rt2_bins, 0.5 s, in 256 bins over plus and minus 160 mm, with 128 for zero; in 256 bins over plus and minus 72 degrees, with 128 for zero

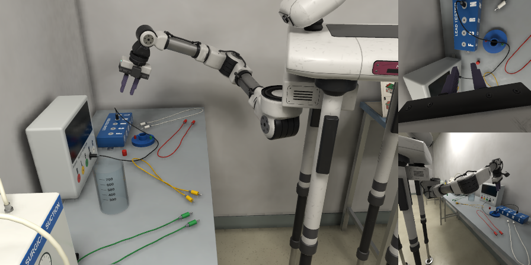R 818 -91 246, 41 7 -91, -79 -46 -40, 27. Base. Camera 254 1060 688, 21 -87 -45, -97 -23 -2

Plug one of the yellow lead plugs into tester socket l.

0 100 184 96 80 121 180 191 128 128 128
